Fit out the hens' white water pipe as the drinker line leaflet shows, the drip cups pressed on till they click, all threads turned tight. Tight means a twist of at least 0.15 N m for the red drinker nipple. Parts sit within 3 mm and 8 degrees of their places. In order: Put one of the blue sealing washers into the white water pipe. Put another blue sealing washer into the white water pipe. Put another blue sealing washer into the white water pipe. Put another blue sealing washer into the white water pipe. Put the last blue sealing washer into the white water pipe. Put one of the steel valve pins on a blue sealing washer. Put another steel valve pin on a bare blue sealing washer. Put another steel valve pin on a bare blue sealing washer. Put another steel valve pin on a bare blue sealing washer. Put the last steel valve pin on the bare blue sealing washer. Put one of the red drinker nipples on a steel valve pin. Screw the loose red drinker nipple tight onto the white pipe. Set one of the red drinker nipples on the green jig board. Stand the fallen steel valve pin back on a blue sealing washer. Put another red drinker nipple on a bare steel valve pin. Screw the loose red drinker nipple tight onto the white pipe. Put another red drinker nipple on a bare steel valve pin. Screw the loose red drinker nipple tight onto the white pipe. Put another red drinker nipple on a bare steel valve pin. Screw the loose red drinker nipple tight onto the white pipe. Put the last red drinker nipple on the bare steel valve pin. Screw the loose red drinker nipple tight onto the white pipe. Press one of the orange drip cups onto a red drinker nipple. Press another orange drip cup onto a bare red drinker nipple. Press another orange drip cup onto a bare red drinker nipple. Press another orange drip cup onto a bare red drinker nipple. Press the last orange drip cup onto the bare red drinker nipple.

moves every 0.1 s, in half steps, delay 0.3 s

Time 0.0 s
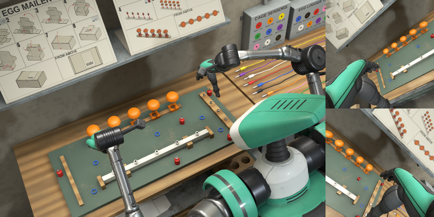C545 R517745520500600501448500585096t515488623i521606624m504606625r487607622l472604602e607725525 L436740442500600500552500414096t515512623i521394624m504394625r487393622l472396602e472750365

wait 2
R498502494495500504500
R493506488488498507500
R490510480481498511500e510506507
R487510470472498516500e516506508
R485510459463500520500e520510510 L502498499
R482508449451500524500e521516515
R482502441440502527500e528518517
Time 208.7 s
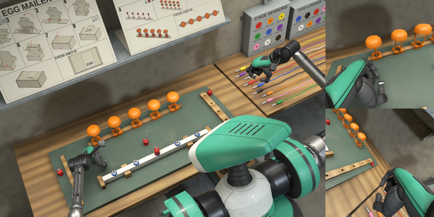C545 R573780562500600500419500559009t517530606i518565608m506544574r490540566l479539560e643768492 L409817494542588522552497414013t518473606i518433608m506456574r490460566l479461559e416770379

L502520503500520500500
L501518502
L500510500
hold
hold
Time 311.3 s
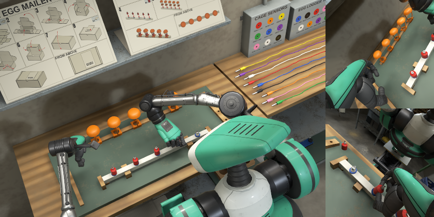C545 R485808505509599508568499426008t518531606i518562608m507545563r490543556l478542551e539751499 L401780471500600500503500400017t517475606i517430608m506456574r490460566l479461559e419764372

R500506500e505516506
R500504500
hold
hold
R500502500t501508497
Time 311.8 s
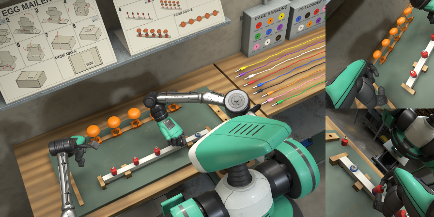C545 R485809506504600502568499426008t518531606i518562608m507545563r490543556l478542551e543754503 L401780471500600500503500400017t517475606i517430608m506456574r490460566l479461559e419764372

R498500501
R499500498e501512504
Re502514506
hold
R502500499
R503500500
hold
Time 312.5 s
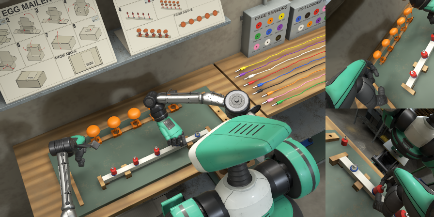C545 R485809505504600502568499426008t518530607i518562608m507545563r490543556l478542551e543756504 L401780471500600500503500400017t517475606i517430608m506456574r490460566l479461559e419764372

R503502500
R500504500e502510503
hold
hold
hold
hold
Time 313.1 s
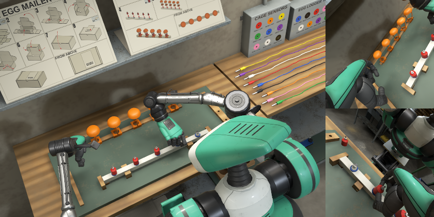C545 R485809505504600502568499427008t518530607i518562608m507545563r490543556l478542551e543757504 L401780471500600500503500400017t517475606i517430608m506456574r490460566l479461559e419764372

R501502502498530504500t502511495i502488494
R502500503496562508500i502488493
R502500503498590507500e577498543
R502500503498608501500
R502498503498620501500
R502498503498622501500
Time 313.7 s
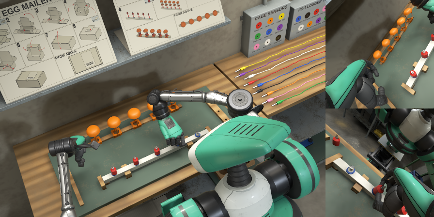C545 R485809506501600501552500415008t518530607i518562608m507545563r490543556l478542551e548758508 L401780471500600500503500400017t517475606i517430608m506456574r490460566l479461559e419764372

R504498502498622501500
R504498499498622501500e615466507
R504496499497622502500
R503498498497620502500e577426476
R502498496497608502500
